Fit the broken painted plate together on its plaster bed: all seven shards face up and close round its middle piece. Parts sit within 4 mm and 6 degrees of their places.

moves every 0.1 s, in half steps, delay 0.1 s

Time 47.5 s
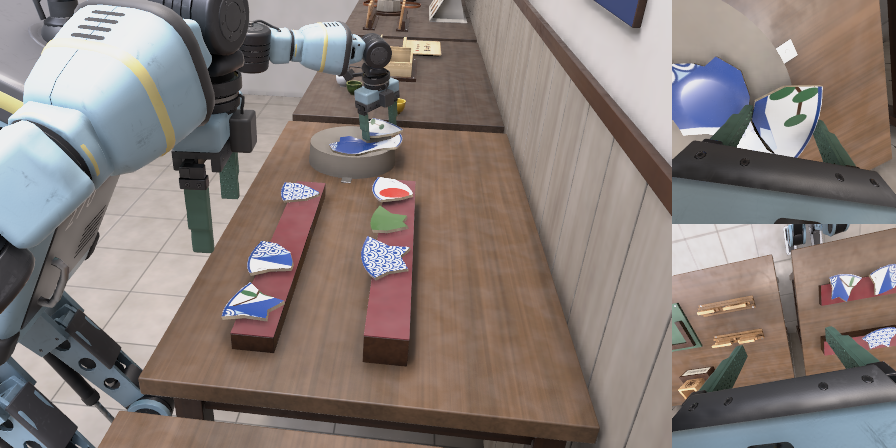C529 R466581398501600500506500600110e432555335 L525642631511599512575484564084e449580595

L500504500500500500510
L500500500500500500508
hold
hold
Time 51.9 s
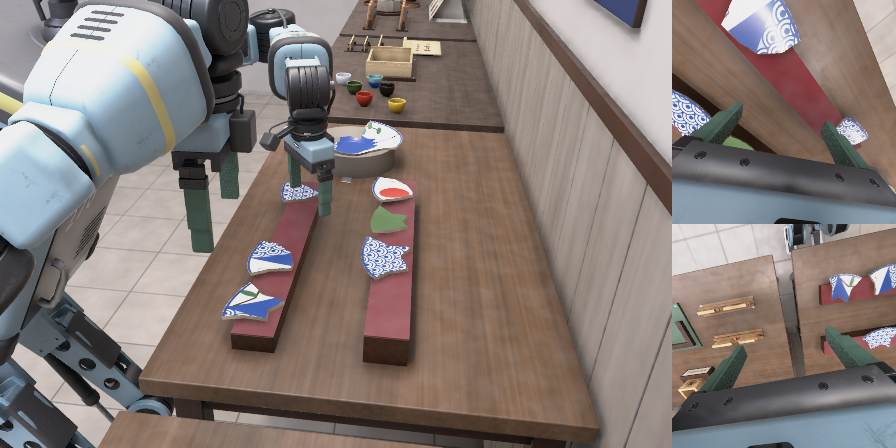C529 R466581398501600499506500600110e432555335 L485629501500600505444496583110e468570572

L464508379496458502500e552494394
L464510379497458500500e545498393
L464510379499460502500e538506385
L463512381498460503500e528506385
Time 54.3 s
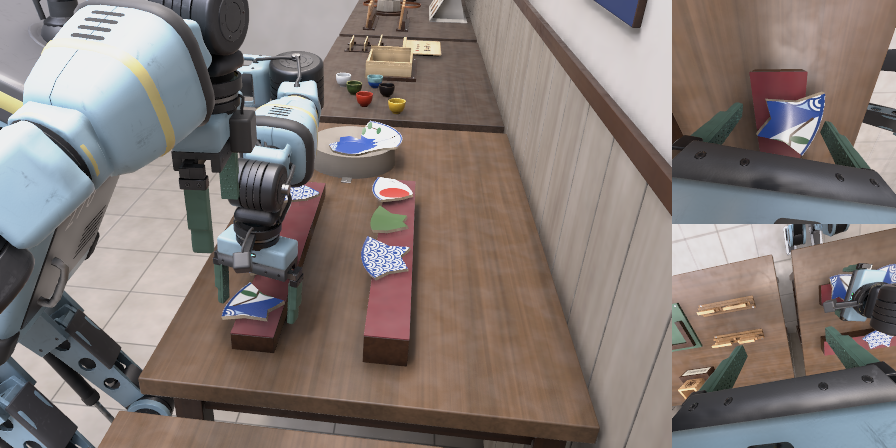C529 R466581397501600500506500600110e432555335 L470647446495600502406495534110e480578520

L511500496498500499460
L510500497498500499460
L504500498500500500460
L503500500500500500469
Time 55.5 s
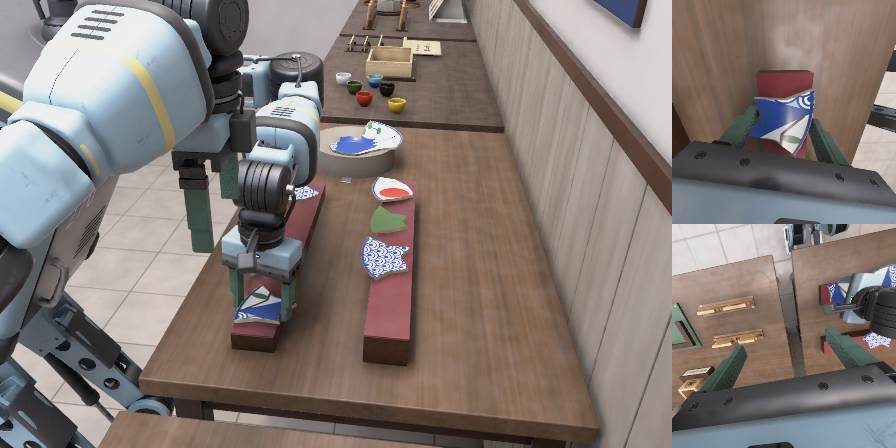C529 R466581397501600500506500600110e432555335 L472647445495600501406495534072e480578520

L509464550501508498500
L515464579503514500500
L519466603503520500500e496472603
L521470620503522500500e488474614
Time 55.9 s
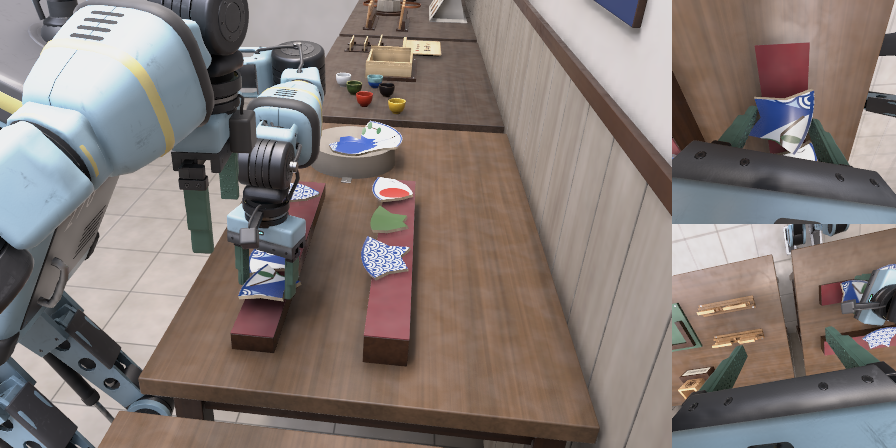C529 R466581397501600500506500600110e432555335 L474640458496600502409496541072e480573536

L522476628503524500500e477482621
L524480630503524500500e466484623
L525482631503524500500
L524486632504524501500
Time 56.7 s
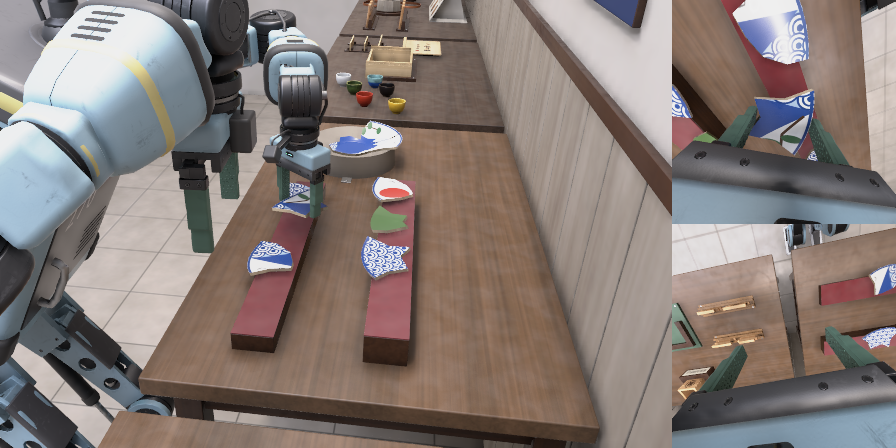C529 R466581398501600500506500600110e432555335 L484632514498600506429494570072e458570585

L524492632504526501500e418502573
L525494631506524499500
L527494632506524499500
L525500631504524501500
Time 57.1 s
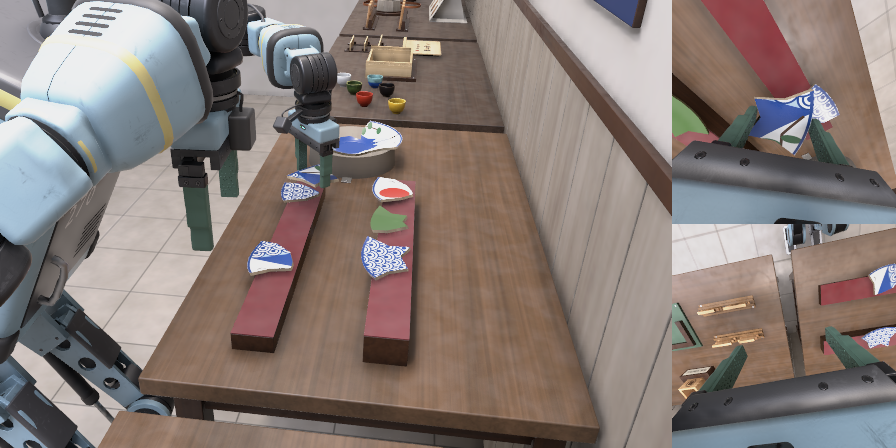C529 R466581398501600500506500600110e432555335 L488630542499600508443493582072e441572600

L527494632503526500500
L525496631504526501500
L525498631504524501500
L527498632504524501500
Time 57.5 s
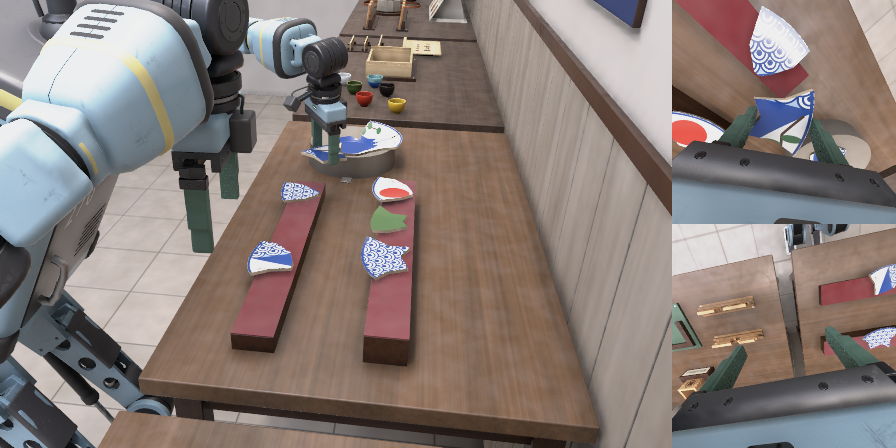C529 R466581398501600500506500600110e432555335 L493630571500599510459491591072e427574606

L527498632504526501500
L527500632504526501500
L525502631504526501500
L525504631504524501500
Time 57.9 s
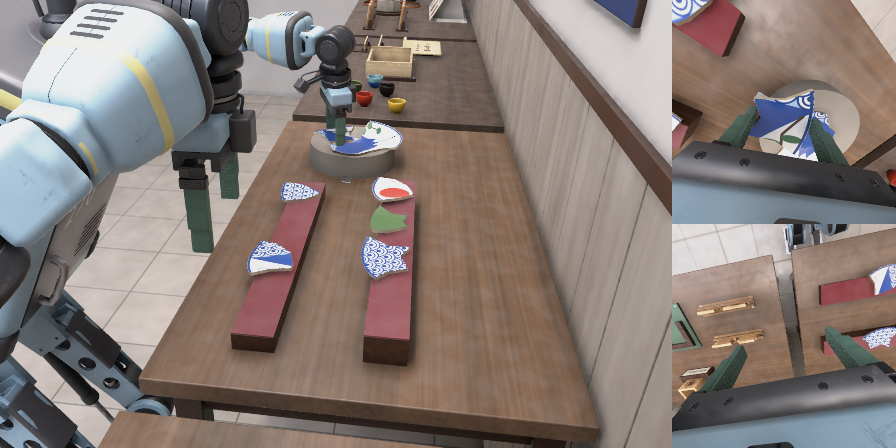C529 R466581398501600500506500600110e432555335 L498630599501599512476489597072e423575608

L527506629506524502500
L527506625506524502500e525496494
L524510610504522501500e530494490
L522508593506518499500
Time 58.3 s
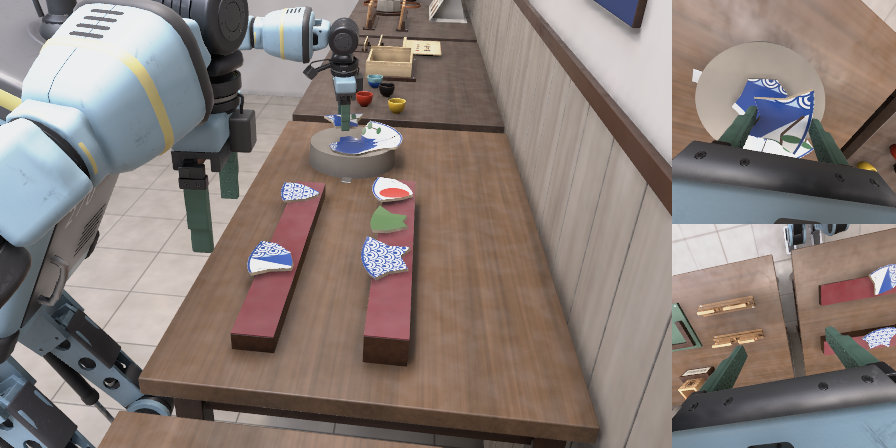C529 R466581398501600500506500600110e432555335 L503632626501599514493486599072e427575607

L517510566503514500500
L513512543503510500500
L510510523
L505506509
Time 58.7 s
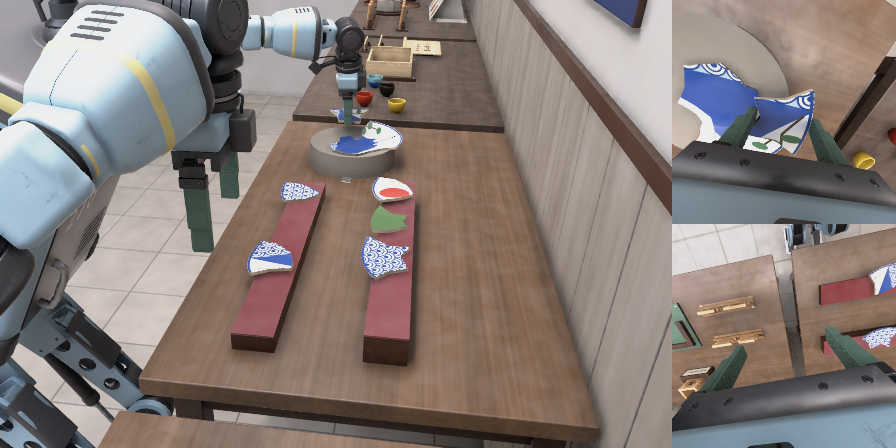C529 R466581398501600500506500600110e432555335 L505634640503599515502485599072e432576605

hold
hold
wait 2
L500508497
L500518497499500502500
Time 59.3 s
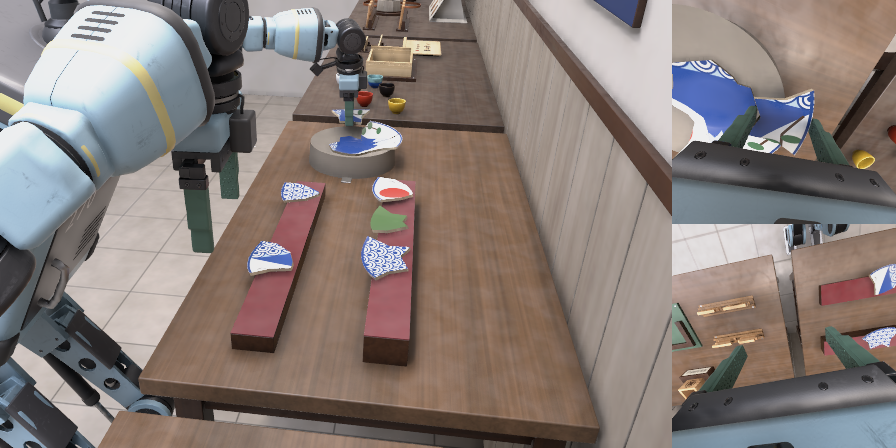C529 R466581398501600500506500600110e432555335 L505635640503599516502484599072e432576605

L498526499
L498526499
L498520499
L500514500
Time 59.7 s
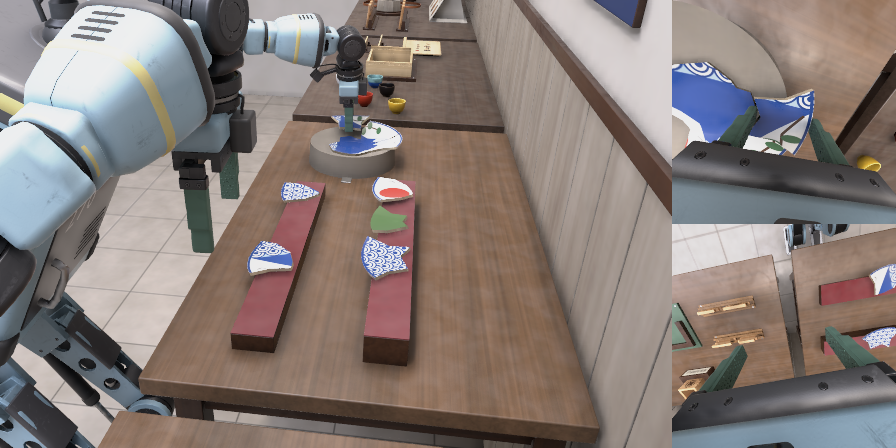C529 R466581398501600500506500600110e432555335 L505640640502599515502485599072e432577604

L500508500
L500504500500502500510
L500500500500502500508
hold
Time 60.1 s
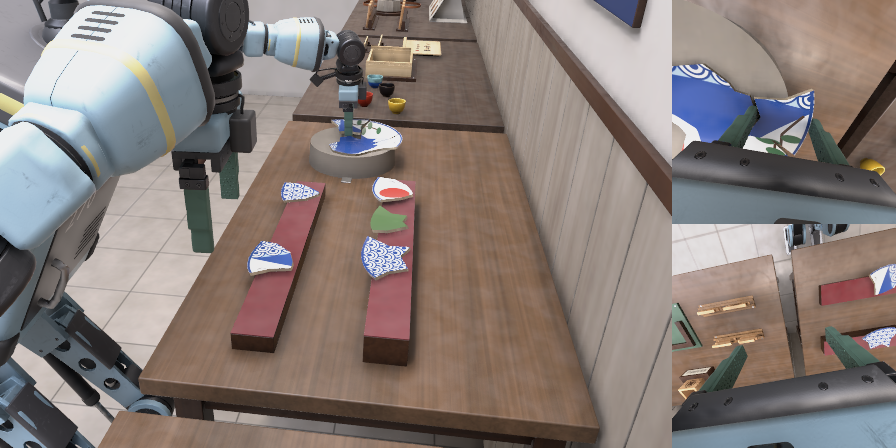C529 R466581398501600500506500600110e432555335 L505642640502599515503485599080e433578604

L500500500
hold
hold
hold
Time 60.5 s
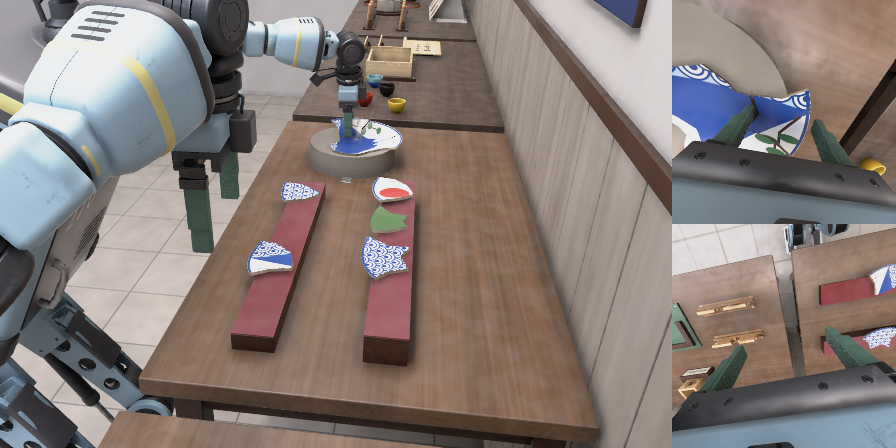C529 R466581398501600500506500600110e432555335 L505642640502599515503485599080e433578604

hold
L500496490
L500494480
L502494481
L501498488
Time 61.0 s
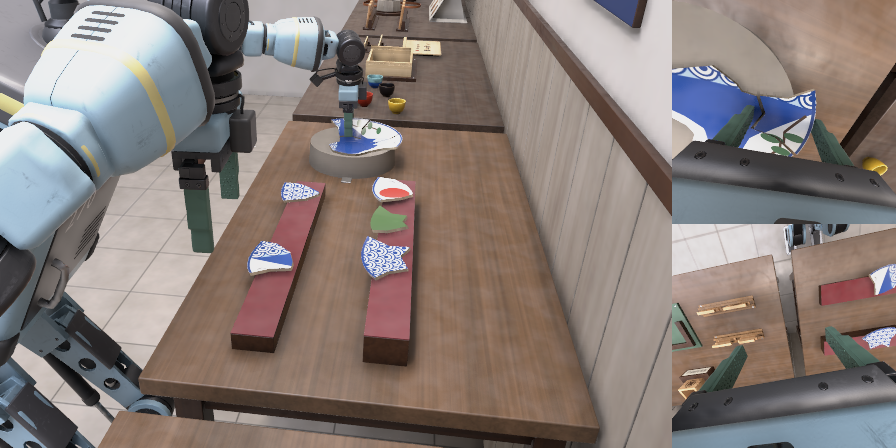C529 R466581397501600500506500600110e432555335 L505641637502599515503485599080e432578605

L502502494
L502502497
L503500500
L500498503
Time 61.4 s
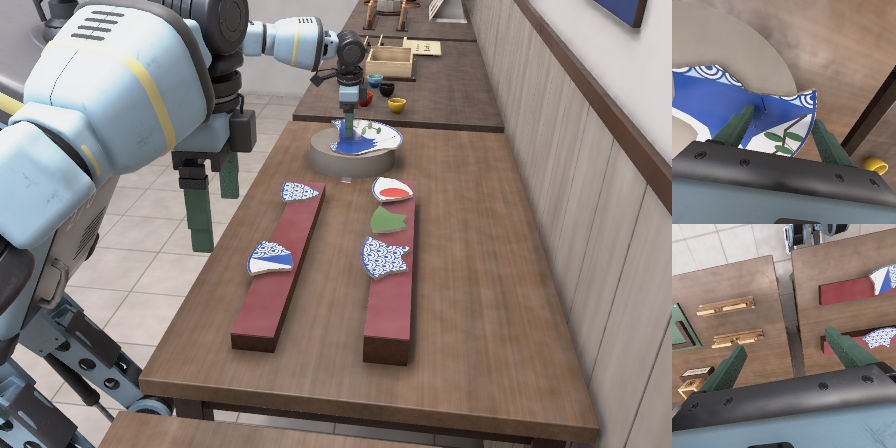C529 R466581398501600500506500600110e432555335 L506641636502599515503485599080e432578605

L499498504
hold
hold
hold
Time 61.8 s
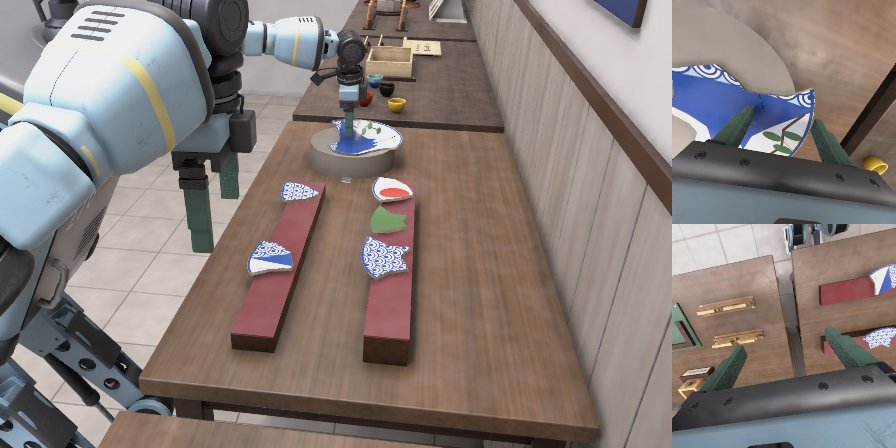C529 R466581398501600500506500600110e432555335 L506640637502599515503485599080e432578605

L497484490500494500500
L493470477498486499500
L485462448498472496500
L477466419496456495530
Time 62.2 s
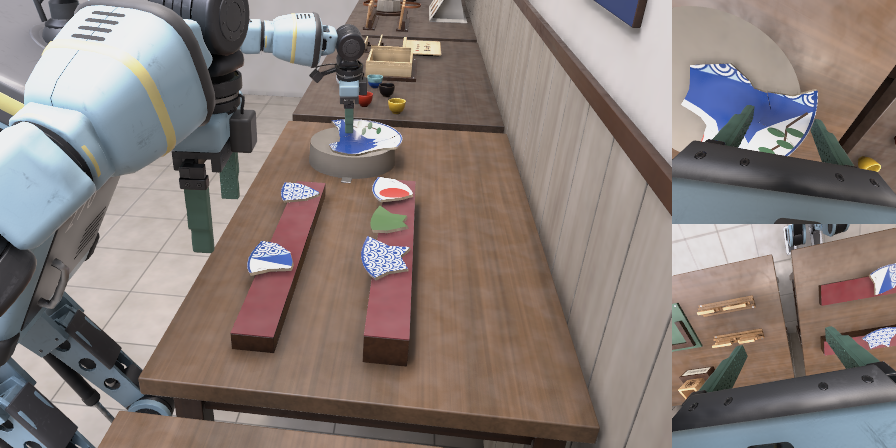C529 R466581398501600500506500600110e432555335 L504635631502599515492486599080e428577606

L472472395493444492500
L468480384492438494500e466494514
L466488380492436494500e474494508
L467494379491436495500
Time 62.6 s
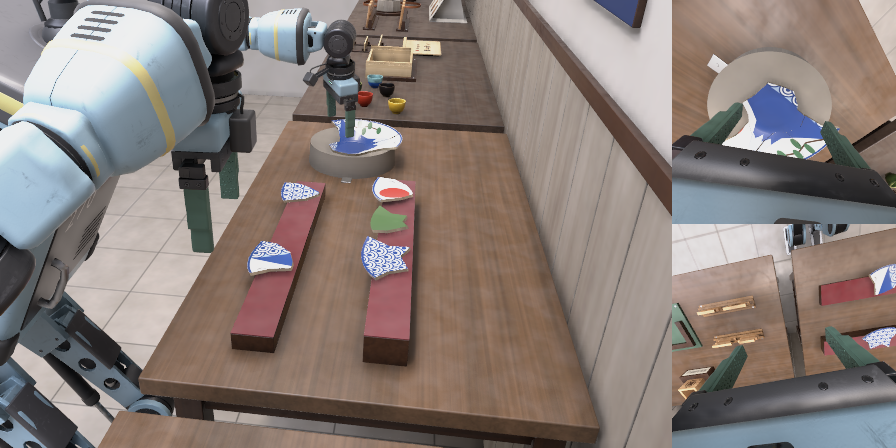C529 R466581398501600500506500600110e432555335 L498631608502599512451491587110e421576609

L464500379491434495500
L466502378491434495500
L464506379490434497500
L466508378490436497500
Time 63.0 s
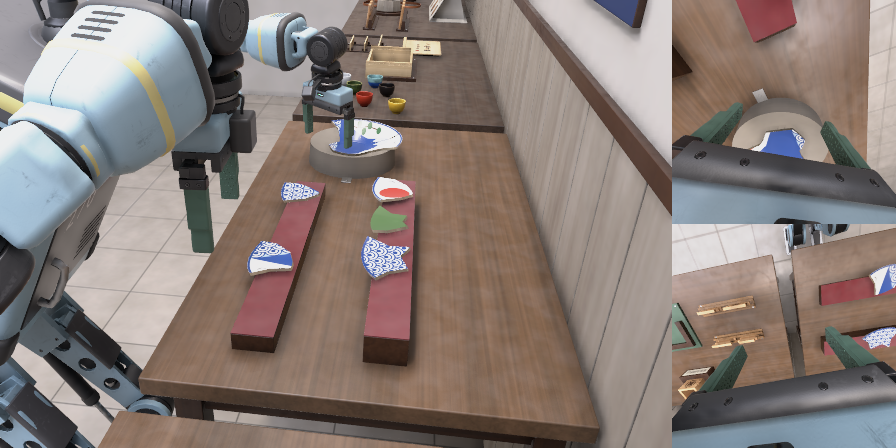C529 R466581397501600500506500600110e432555335 L491631582501600507416497554110e420576609

L466512380491438498500
L468514387493440500500e533492490
L471518400493444500500e534492488
L476520413494452501500e534494488
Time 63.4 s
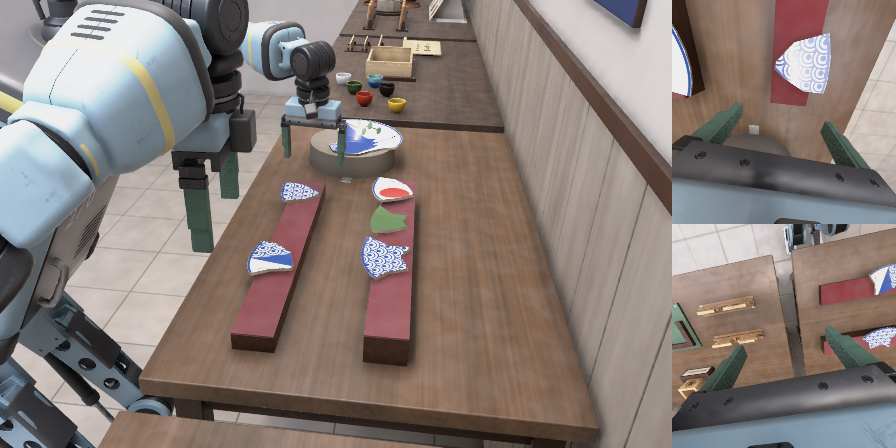C529 R466581397501600500506500600110e432555335 L485633559500600503401500513110e426575607

L482522438494466501500
L489520459497478500500
L493516480497488500500
L498510493
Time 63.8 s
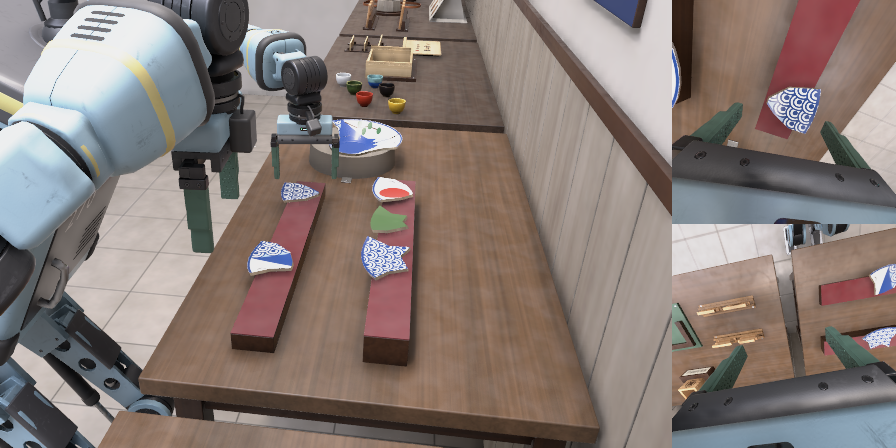C529 R466581397501600500506500600110e432555335 L482638549500600501400500495110e431575605

hold
hold
hold
L499512502
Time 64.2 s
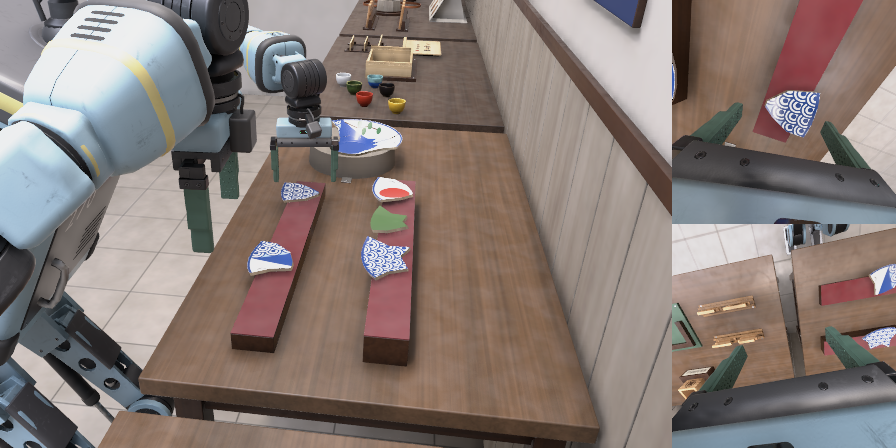C529 R466581398501600500506500600110e432555335 L482638549500600500400500494110e431575605

L497526500
L496536502
L497536500
L497530500
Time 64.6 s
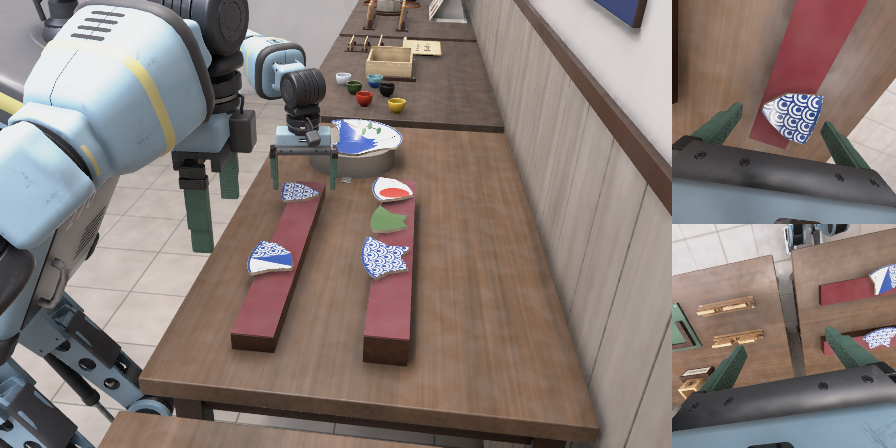C529 R466581398501600500506500600110e432555335 L482645549500600500400500494110e431577605

L498522499
L500512500
L502504501
hold
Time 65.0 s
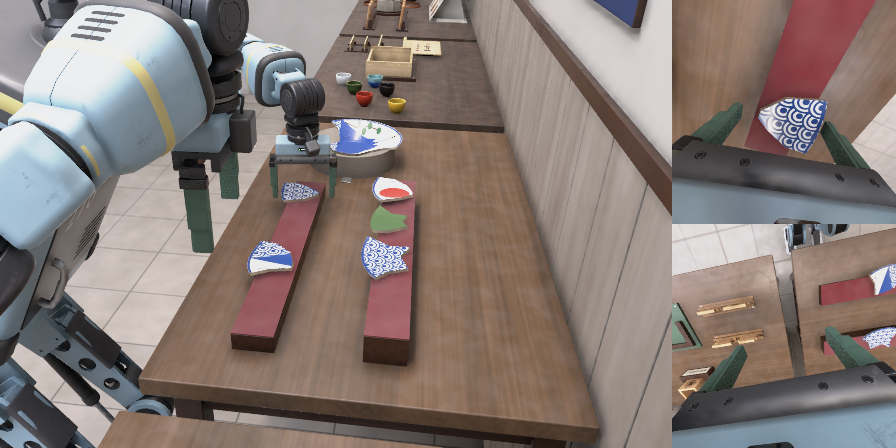C529 R466581397501600500506500600110e432555335 L481648549500600501400500494110e431578605

hold
L500500500500500500462
hold
hold
hold
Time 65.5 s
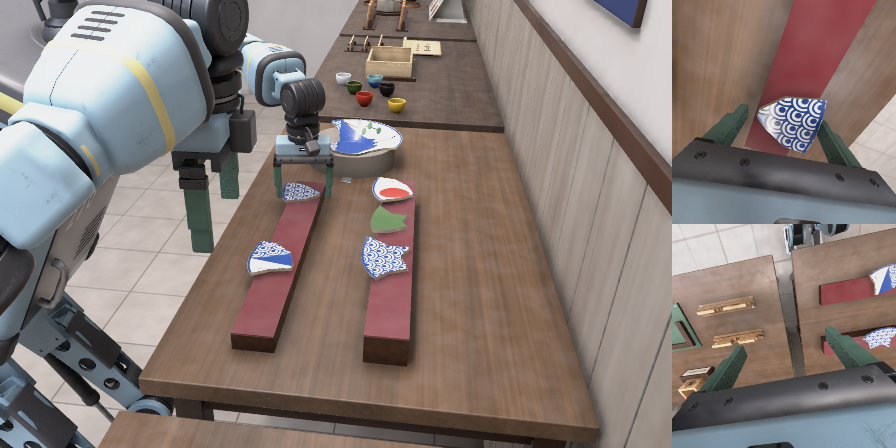C529 R466581397501600500506500600110e432555335 L481648549500600501400500494084e431578605

hold
hold
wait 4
L501488506
L502474514500504500500
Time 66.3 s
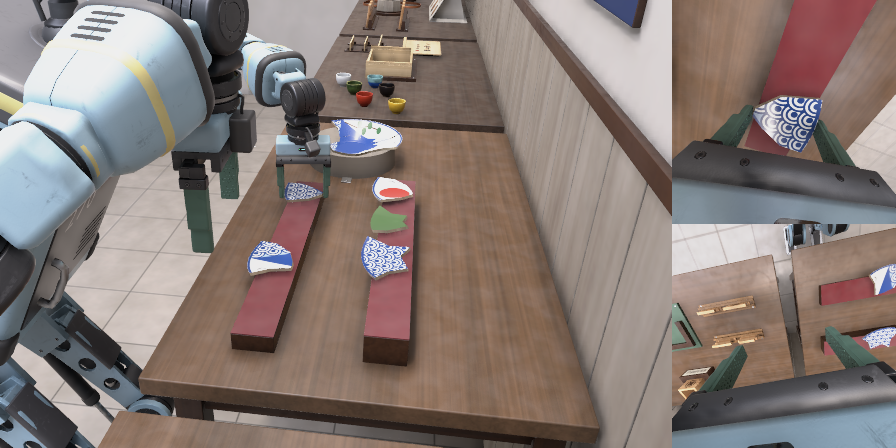C529 R466581397501600500506500600110e432555335 L481648549500600501400500494083e431578605

L505460539502512501500
L508454565502518504500
L512454590504524505500
L512458605504530505500
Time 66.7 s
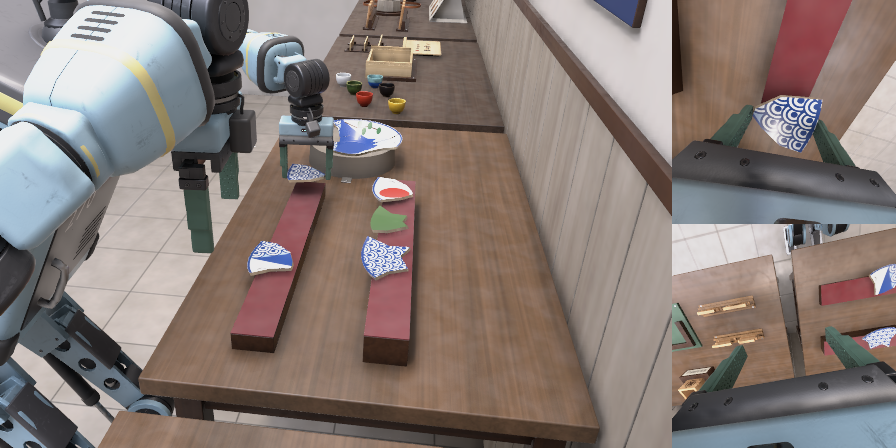C529 R466581397501600500506500600110e432555335 L483638562498600501400497507083e424577608

L513462614504532505500
L514468617504534508500
L515474618504534508500
L515478618504534508500
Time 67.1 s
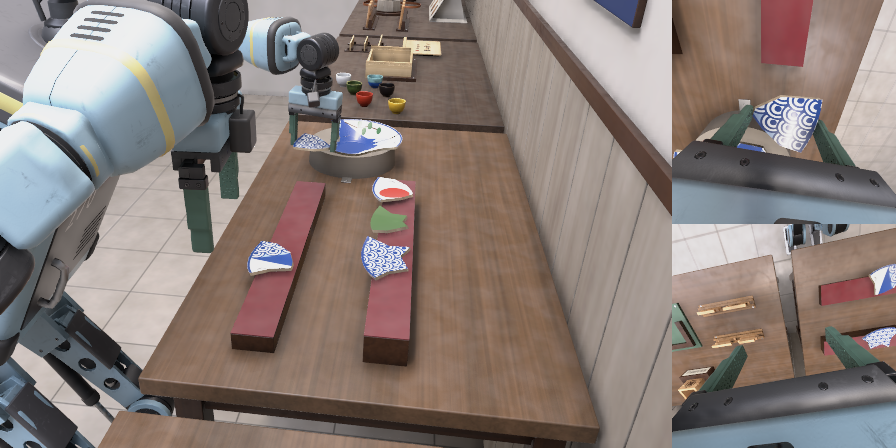C529 R466581398501600500506500600110e432555335 L485631587493600504405493531083e417577610

L514484619504534508500
L514490622502534507500
L516498621502534507500
Re500502500 L515506615502534507500e522492494
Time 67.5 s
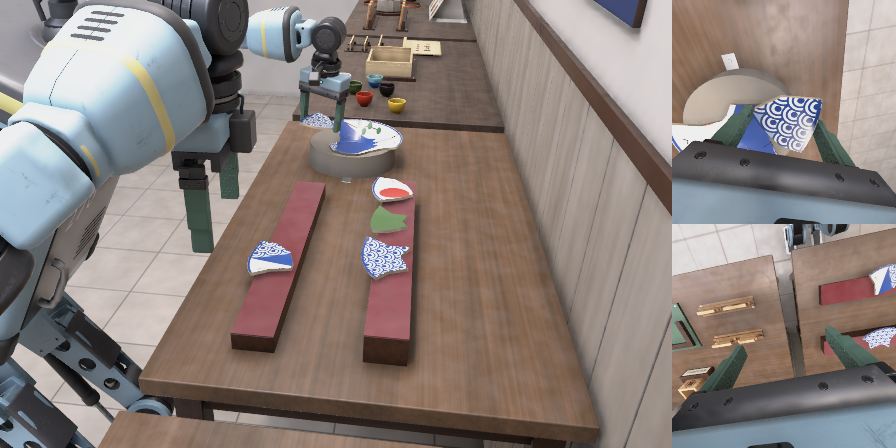C529 R466581398501600500506500600110e432555335 L488628612489599506416488553083e417577610

L513518598502530507500e526494492
L512526580504524505500e525496494
L507534553504516505500
L506532528502508501500
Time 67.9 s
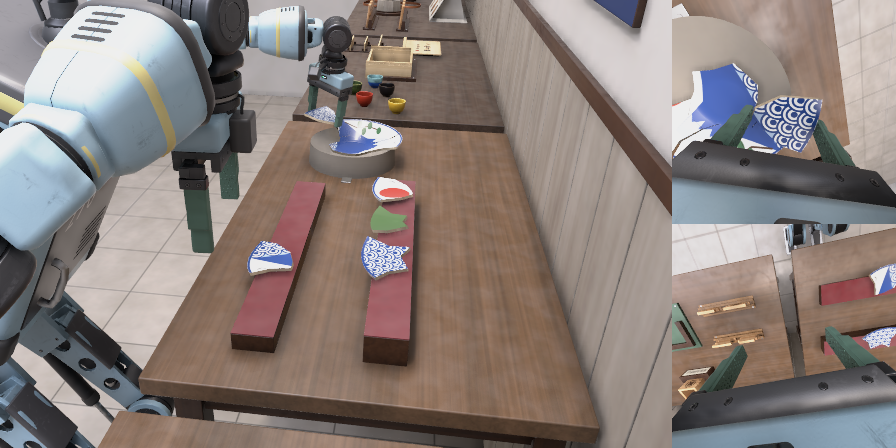C529 R466581398501600499506500600110e432555335 L490633630486599508427484567083e422576608

L503524510
L502512501
hold
hold
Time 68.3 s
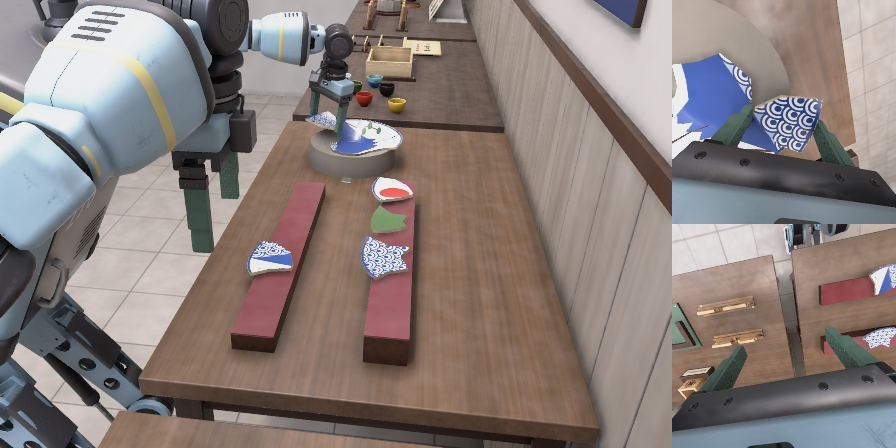C529 R466581397501600500506500600110e432555335 L490637631486599509428484567083e423577608

hold
L502508501502504501500
L503516500
L503520500502504501500
L502522501502504501500
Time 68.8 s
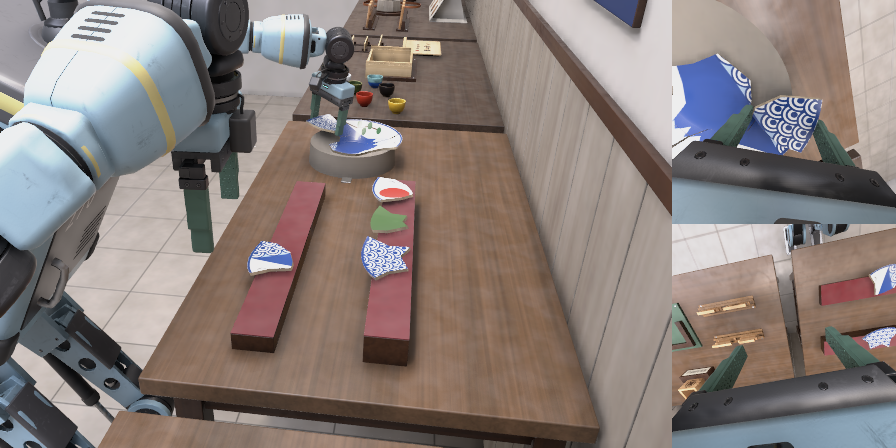C529 R466581398501600500506500600110e432555335 L490639631486598510430483569083e424577608

L502518501
L500512500
L500506500
L499504502500500500510
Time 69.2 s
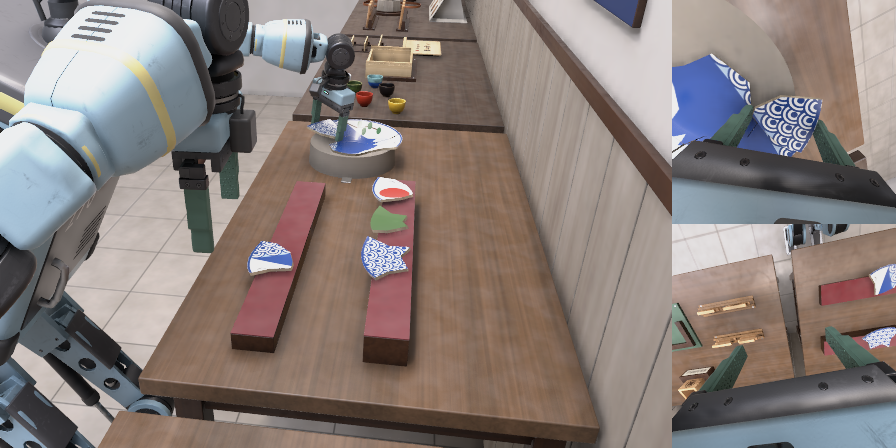C529 R466581398501600500506500600110e432555335 L490642631486598511431482570083e424578608

L500502500500500500508
hold
hold
hold
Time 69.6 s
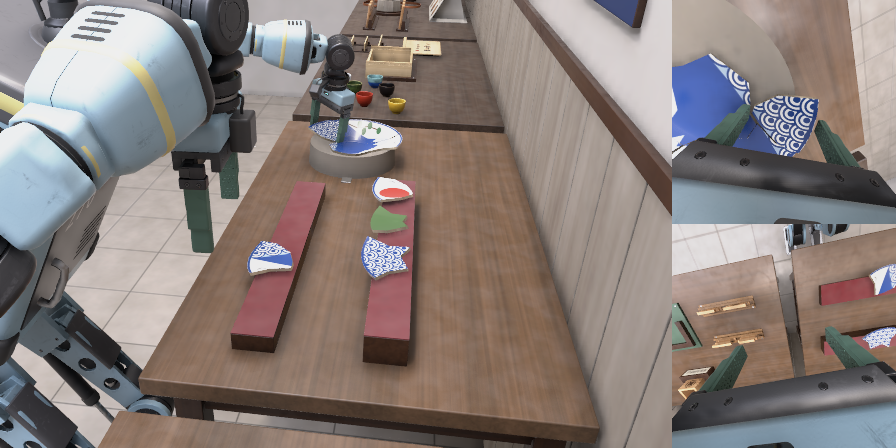C529 R466581397501600500506500600110e432555335 L490643631486598511431482570091e424578608

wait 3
L508494493
L514488488
L514490488
L510496493
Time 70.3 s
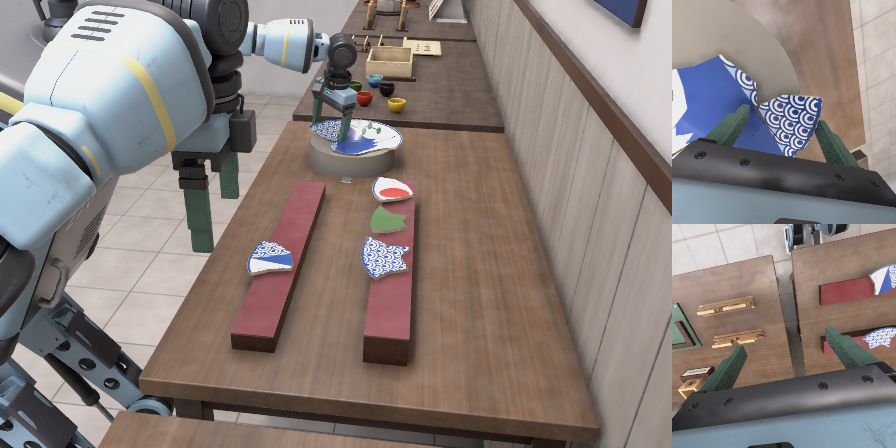C529 R466581397501600500506500600110e432555335 L493641629486598511431482570091e426577607

L506500495
L504500498
L499498502
L496498505
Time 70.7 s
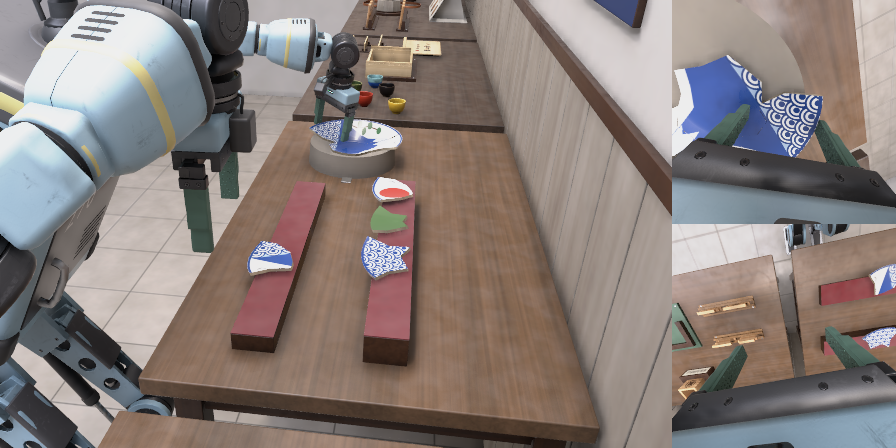C529 R466581398501600500506500600110e432555335 L493641629486598511431482570091e427577607

L495498504
hold
hold
hold
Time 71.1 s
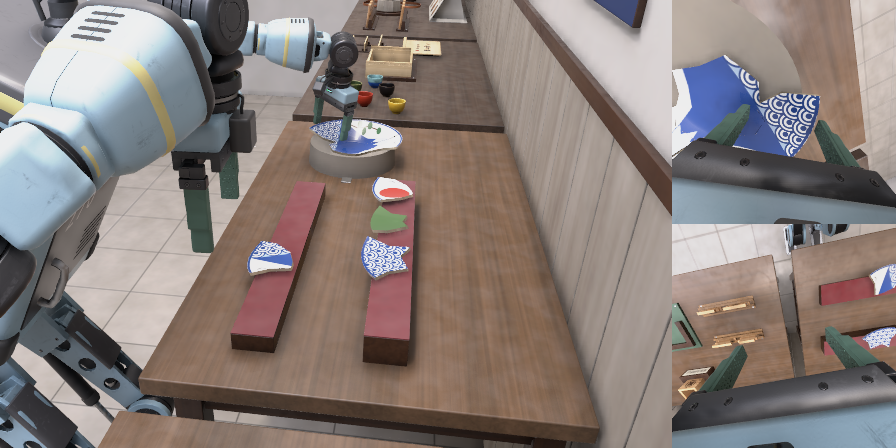C529 R466581398501600500506500600110e432555335 L493641629486598511431482570091e426577607

L503486490500498500500
L506472472500494500500
L512466439500490497500
L518468408501486496519
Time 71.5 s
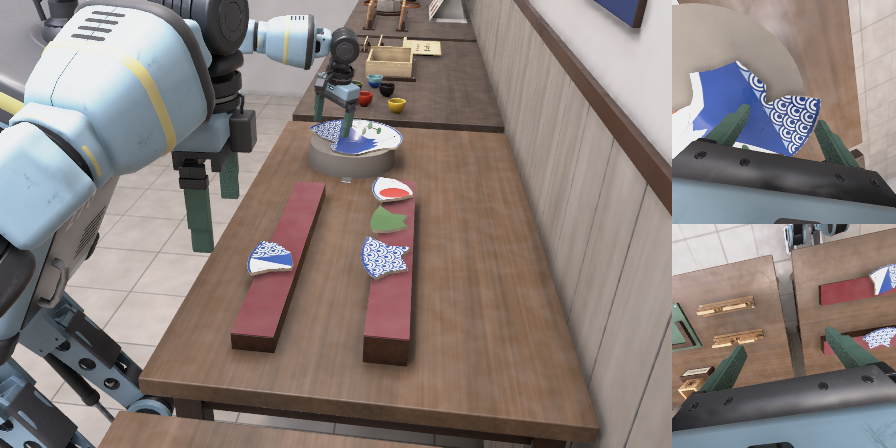C529 R466581398501600499506500600110e432555335 L494636623486599510428483567091e426577607

L521472387501482496500
L524476374500480497500e525486491
L525482370498480496500e534484486
L525484370498480496500e539486482
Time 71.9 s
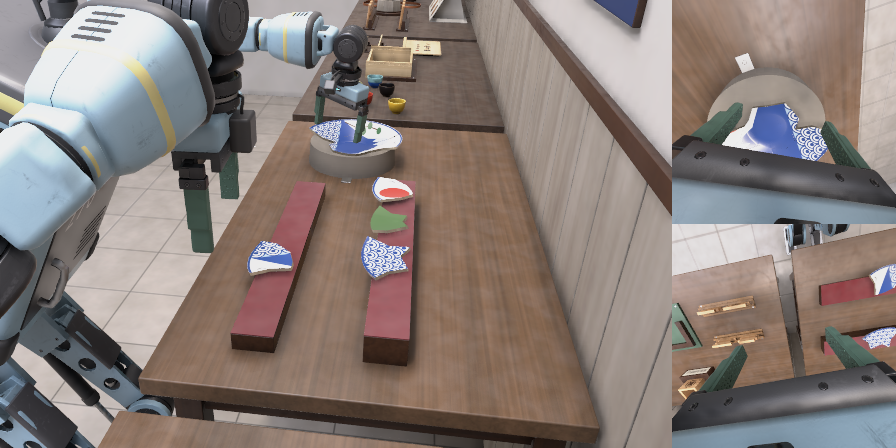C529 R466581397501600499506500600110e432556335 L499631597488599509419485556110e431574605

L523490369498480496500e548488477
L525490370498480496500
L525492370498480496500
L526494368497478498500
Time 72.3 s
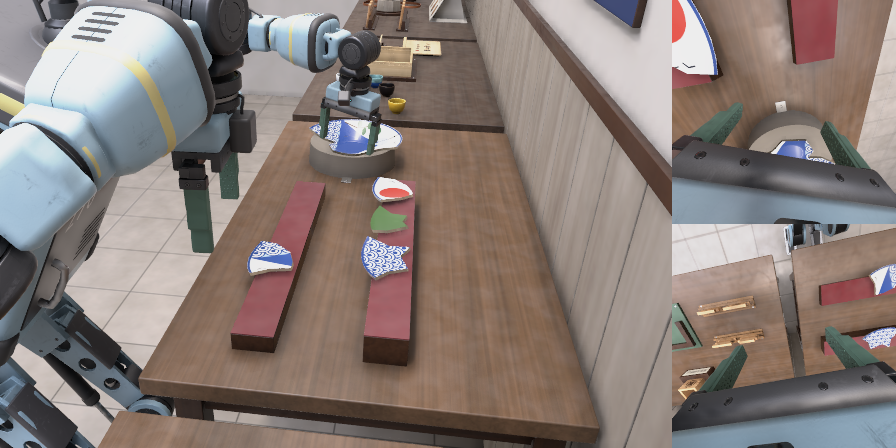C529 R466581397501600499506500600110e432556335 L505628570490599507411487544110e442572599

L526496368497478498500
L525496370498480496500e564484446
L525496370498480496500
L525498370498478496500
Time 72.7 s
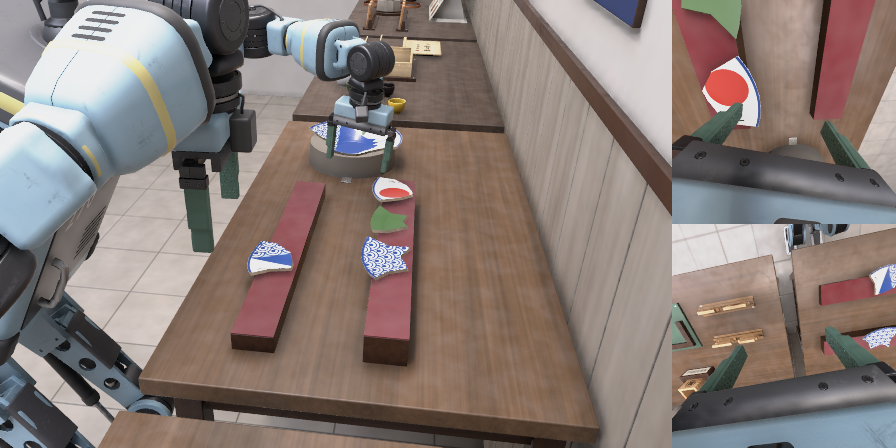C529 R466581398501600499506500600110e432555335 L511627541491599505405490529110e456569587

L525502370498478496500
L525500370498480496500e562494416
L525502370497480498500e559490407
L525504370497480498500
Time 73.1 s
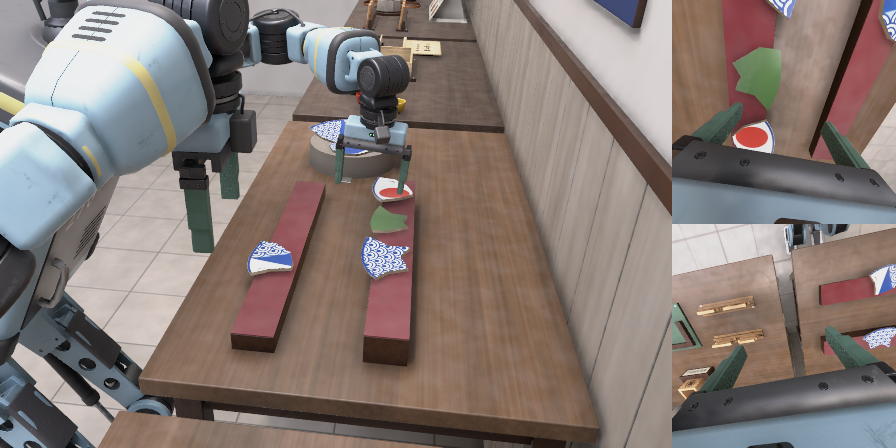C529 R466581397501600499506501600110e432556335 L516628513492600503401492514110e470569569

L525506373498480496500
L523510379500480497500
L522510390497482498500
L518514408497486498500e521506417
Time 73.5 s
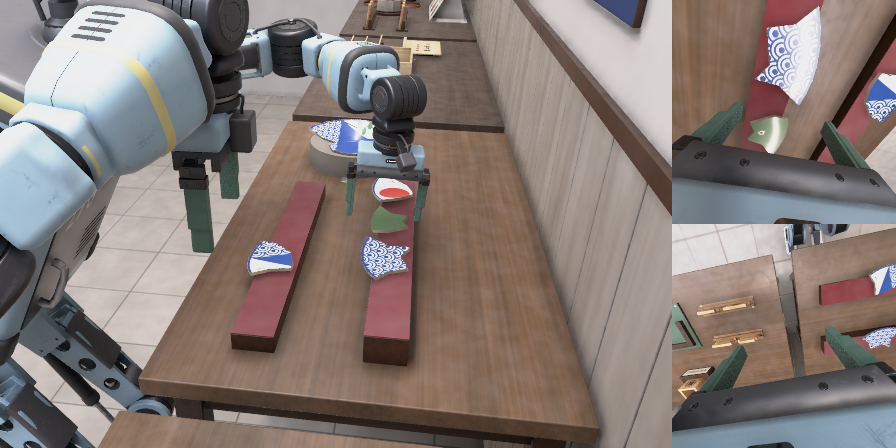C529 R466581397501600499506501600110e432555335 L521629490493600501400493501110e477570553

L514514433500490497500
L509514456500494497500
L504510478
L502508491
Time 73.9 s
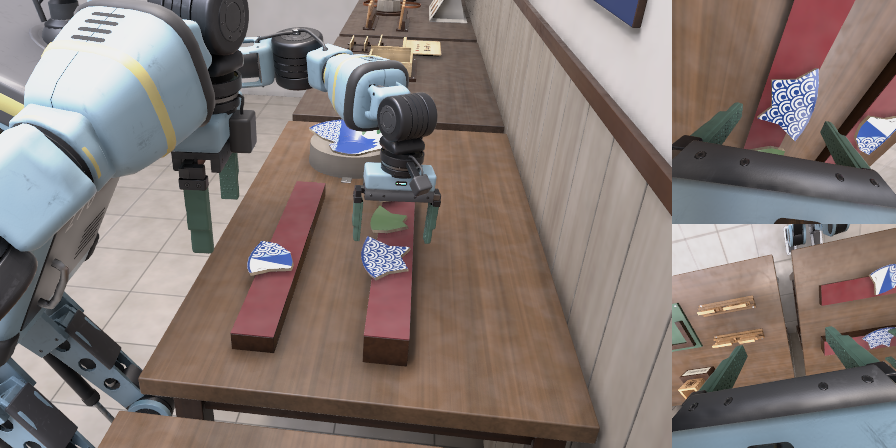C529 R466581397501600499506500600110e432556335 L524632477495600500400495494110e480572538

hold
hold
hold
L500512500500498500500
L497526500
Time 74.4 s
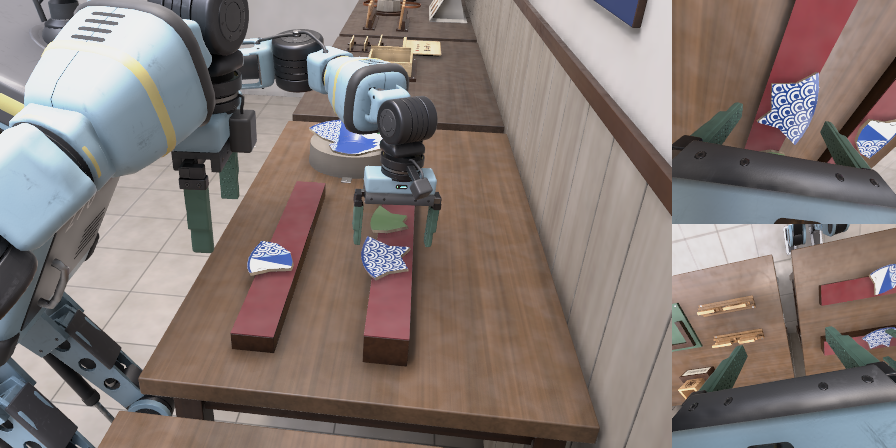C529 R466581397501600500506500600110e432556335 L524633476495600500400495494110e480572537

L497536500
L498536499
L498530499
L500520500
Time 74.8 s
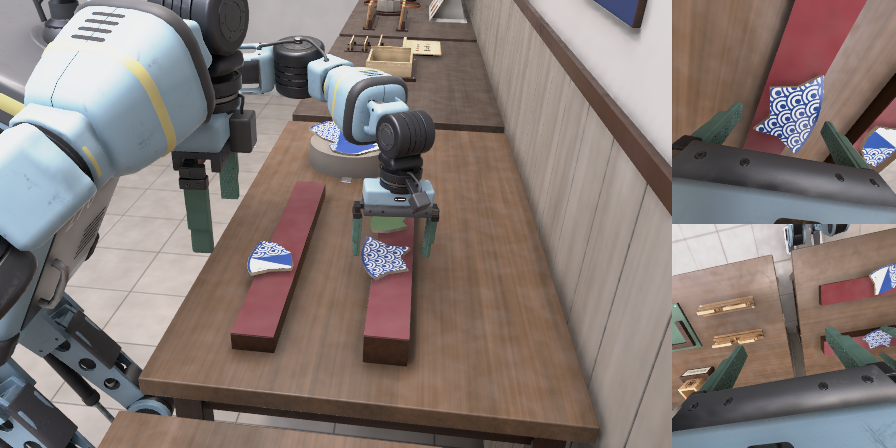C529 R466581398501600500506500600110e432556335 L523640476495600500400495494110e481576537

L502510501
hold
L507502500
L513502500499500502460
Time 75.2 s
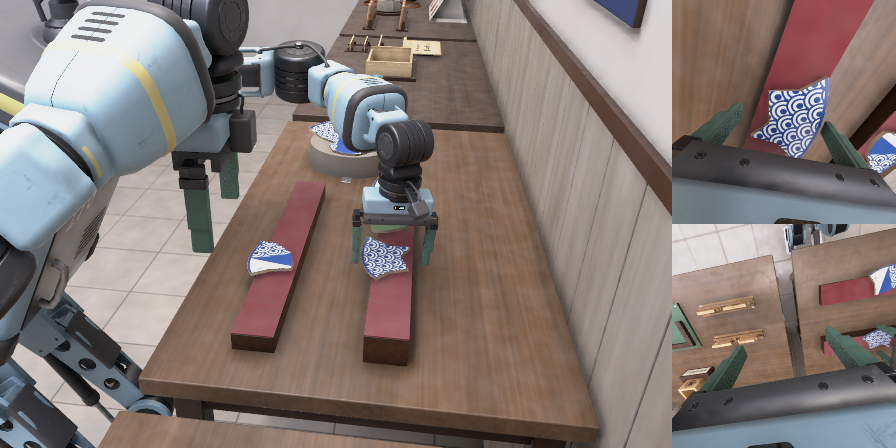C529 R466581398501600500506500600110e432556335 L524642476495600500400495494110e481577537

L510500500499500502460
L504500501500500500460
L500500500501500498467
L500500500
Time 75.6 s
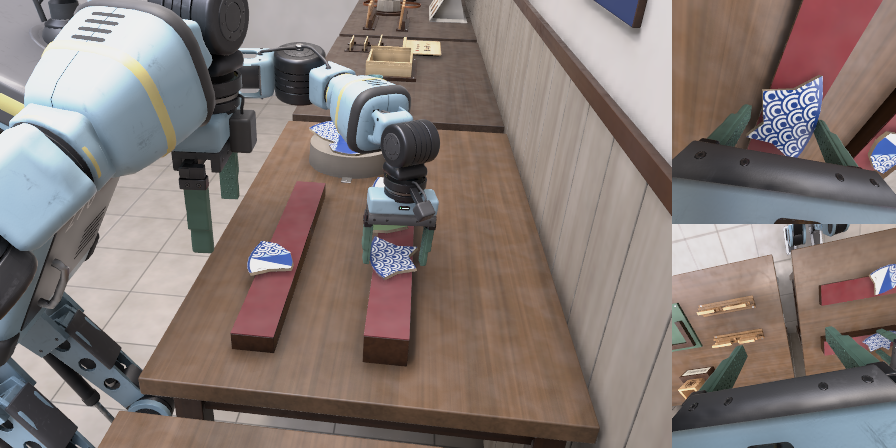C529 R466581397501600500506500600110e432556335 L525642476494600500400494494080e481578536

hold
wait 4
L498488506
L495474516
L488464541499500502500e493472545
